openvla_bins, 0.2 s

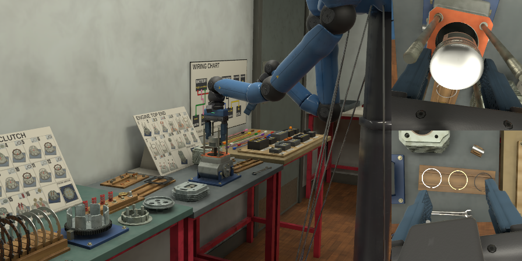R 250 -99 2305, -41 79 46, 37 -32 87, 70. L 86 28 2137, -1 99 16, -85 -9 51, 62. Base. Camera 1349, 0 -99 -17

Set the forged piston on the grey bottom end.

128 128 128 128 128 128 190 128 129 128 126 128 128 207 128 128 128
